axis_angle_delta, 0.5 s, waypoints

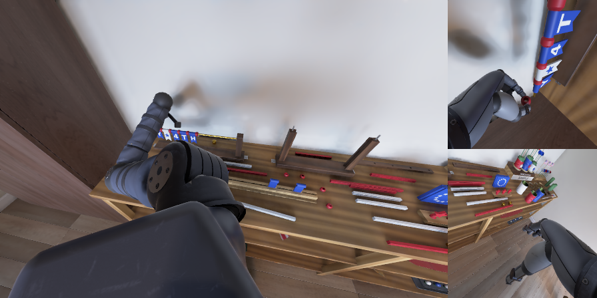R 511 -201 1177, 0 0 -100, 100 0 0, 96, tips 15 -12 123, 21 106 124, 4 106 125, -13 107 122, -28 104 102. L -43 791 1031, -74 26 -62, -54 -78 32, 9, tips 15 -30 124, 15 -62 126, 6 -45 62, -10 -43 56, -22 -41 51. Base. Head 70 46. Camera 78 76 1488, 24 65 -72, 94 -34 0

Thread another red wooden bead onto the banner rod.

right position: 0.0 0.0 0.0
left position: -6.3 5.5 -4.7; rotation: 0.81 0.50 0.29 8.2; gripper: 0.0; thumb: 0.2 -1.8 -0.5; index: 0.3 1.9 -0.7; middle: 0.0 0.0 0.0; ring: 0.0 0.0 0.0; little: 0.1 0.0 0.0
base: 0.0 0.0 0.0
head: -0.1 0.0
